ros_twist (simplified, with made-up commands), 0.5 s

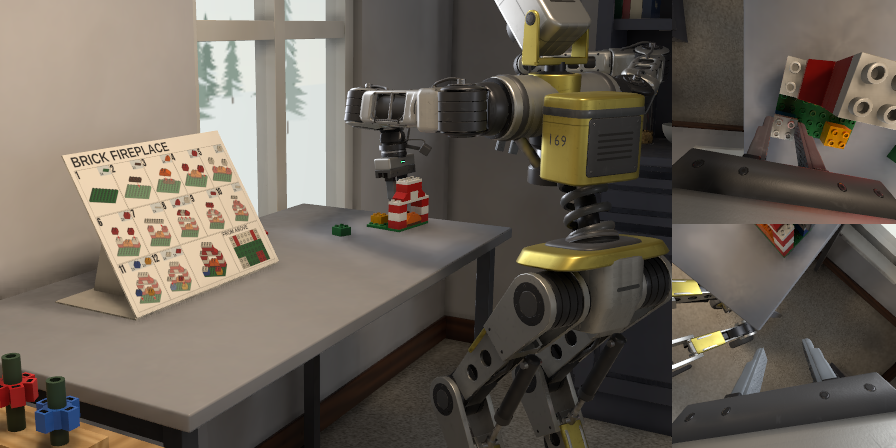R 390 -196 183, 4 23 -97, 99 -16 0, 50. L 523 35 41, -11 -5 -99, -37 93 -1, 31. Base. Camera -1263 1273 479, 84 -50 -22, -51 -86 0

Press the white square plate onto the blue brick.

right_twist: {linear: {x: 0.000, y: 0.000, z: 0.000}, angular: {x: 0.00, y: 0.00, z: 0.00}}
right_gripper: {position: 0.050}
left_twist: {linear: {x: 0.000, y: 0.000, z: -0.017}, angular: {x: 0.00, y: 0.00, z: 0.00}}
left_gripper: {position: 0.000}
cmd_vel: {linear: {x: 0.000, y: 0.000}, angular: {z: 0.000}}
